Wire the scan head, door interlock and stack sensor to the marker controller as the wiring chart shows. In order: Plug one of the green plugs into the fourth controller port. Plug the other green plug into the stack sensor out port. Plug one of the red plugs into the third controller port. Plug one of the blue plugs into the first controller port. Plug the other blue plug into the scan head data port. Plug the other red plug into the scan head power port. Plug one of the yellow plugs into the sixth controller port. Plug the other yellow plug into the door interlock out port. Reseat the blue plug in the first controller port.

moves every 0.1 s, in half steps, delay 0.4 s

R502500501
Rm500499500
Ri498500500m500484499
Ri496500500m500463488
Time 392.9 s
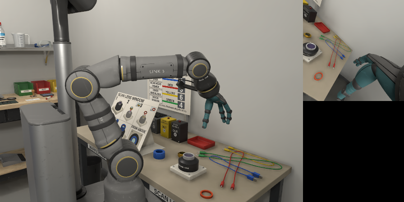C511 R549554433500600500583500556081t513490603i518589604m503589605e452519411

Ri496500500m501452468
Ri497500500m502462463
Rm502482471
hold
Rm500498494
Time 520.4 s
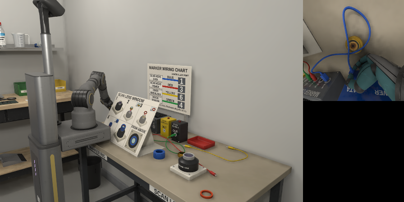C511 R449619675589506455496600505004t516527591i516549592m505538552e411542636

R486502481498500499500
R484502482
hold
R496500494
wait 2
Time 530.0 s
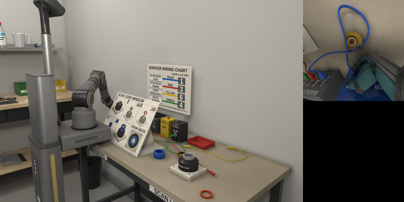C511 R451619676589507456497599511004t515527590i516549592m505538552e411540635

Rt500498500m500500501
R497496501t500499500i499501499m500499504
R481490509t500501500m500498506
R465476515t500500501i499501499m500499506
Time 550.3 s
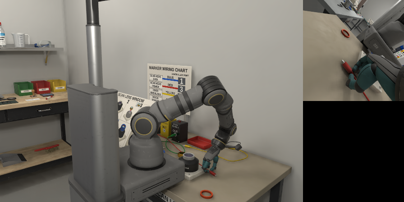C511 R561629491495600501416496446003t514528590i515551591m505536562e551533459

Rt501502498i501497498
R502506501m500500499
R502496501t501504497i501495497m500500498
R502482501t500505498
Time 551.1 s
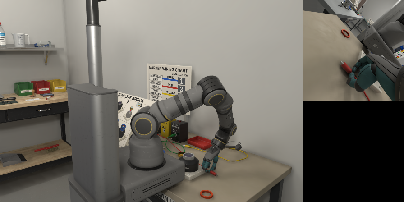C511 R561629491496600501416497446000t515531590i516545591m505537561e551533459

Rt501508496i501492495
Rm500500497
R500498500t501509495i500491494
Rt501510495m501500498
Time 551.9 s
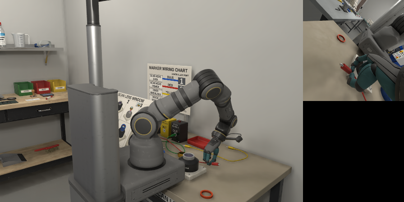C511 R561620491496600501416497446000t514531591i518544591m505537556e547527458

R501436557513538475500i502490494m500501499
R502432577515552465500
R503428589515560461500t502511494m500501499
R501428592512564457500t503514492i503488492
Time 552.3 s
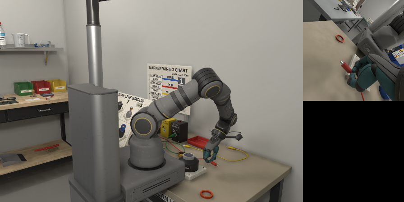C511 R562617493497600502414499449000t514531591i516544592m505537554e546525458

R501430594508566456500t503516491i503486490
R495438592504570460500t503516490
R489448585503574464500
R484458576499578471500t503513492i503487491
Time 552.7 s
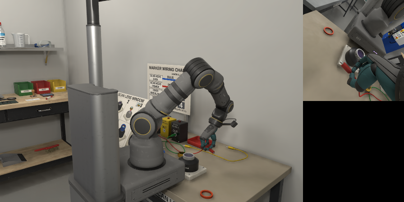C511 R563607504517598507405518474000t514531591i516544592m505538553e539517458

R479468569495580476500t503515491i503485490
R475474563495582481500t503512493i503488492
R472480560494584484500t502510494i502490493
R470484555495584487500t502511494
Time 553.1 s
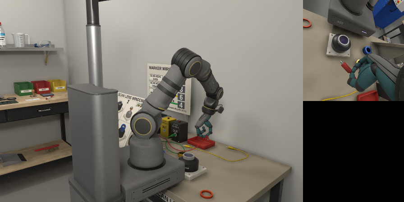C511 R562597518539592498409539510000t514532591i516544592m505538553e529508463

R469488552493584491500i502489493
R468492549492586492500i502490493
R467496547493586495500i502489493
R464498543493586495500i502490493
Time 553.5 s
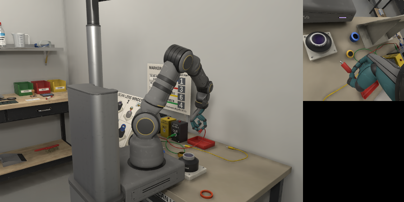C511 R559593526544587479423549542000t514532591i516544592m505538553e522505469

R463500541495586496500
R461500540494586498500
R462502538496586498500t502513493i502488492
R463502536498586499500t503515491i503486490
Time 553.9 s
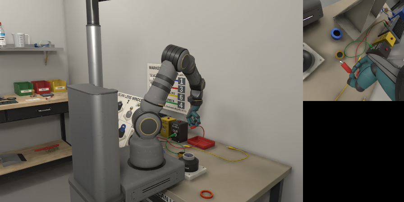C511 R554591533533584457452554569000t514532591i516544592m505538553e520504475

R461504535498586499500t503517490i504485489
R460504533497586501500t503519488i503483487
R460506533499586502500t503520486i504481485
R459506530499584502500t504521485i505481484
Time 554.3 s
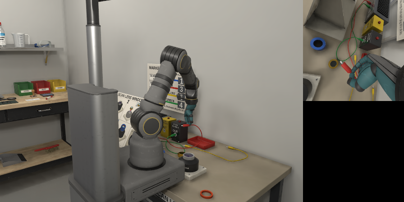C511 R546591540508582443493558581000t514532591i516544592m505538553e519505480

R459508530500584500500
R459508528500582500500
R460510526500580500500
R470506520500562500500
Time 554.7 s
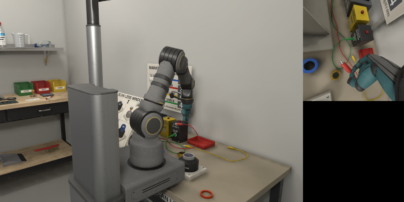C511 R539592545481581444530559575000t514532591i516544592m505538553e517506484

R483504510500538500500
Rt504520486
Rt503516489i504484488m500500499
Rt502512493i502488492
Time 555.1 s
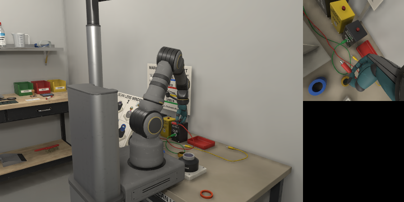C511 R532594550459581457559559555000t514532591i516544592m505538553e515506487

Rt502510494i502489493
hold
B500503500
B500509500
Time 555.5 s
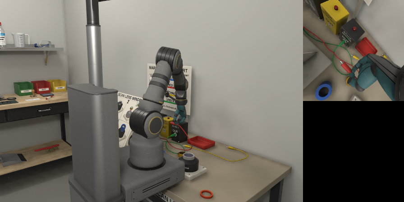C511 R530594551455581462565559548000t514532591i516544592m505538553e514506487

B500517500
B499526501
B499534501
B499541501
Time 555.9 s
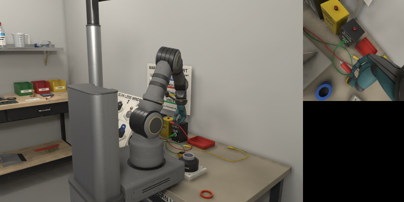C511 R530594552455581462565559548000t514532591i517544592m505538552e514506488

R499500502 B499548501
B498554501
B498560501
B498565502
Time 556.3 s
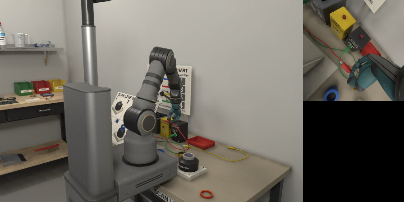C511 R522594560455581462565559548000t514532591i517544592m505538552e508506495

B499569502
B498572502
B498574501
B498575502
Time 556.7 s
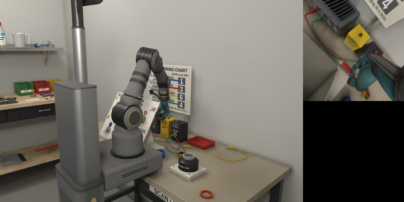C511 R507594578455581462565559548000t514532591i517544592m505538552e493506511

B498576502
B498576502
B498574501
B498571501
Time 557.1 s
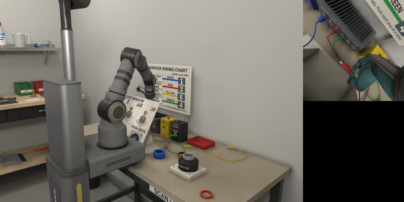C511 R489594598455581462565559549000t514532591i517544592m505538552e474506533

B498568502
B499564502
B499559501
B499553501
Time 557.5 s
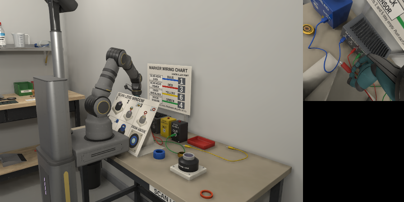C511 R466594624455581462565559549000t514532591i517544592m505538552e454506557

B499547501
B499540501
B499533501
B499525501
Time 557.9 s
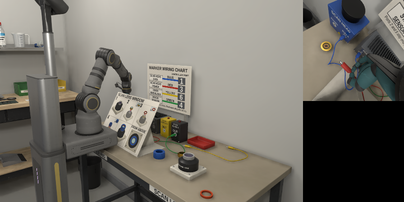C511 R448594643456581461564559549000t514532591i517544592m505538552e436506577

B499517500
B500508500
hold
hold
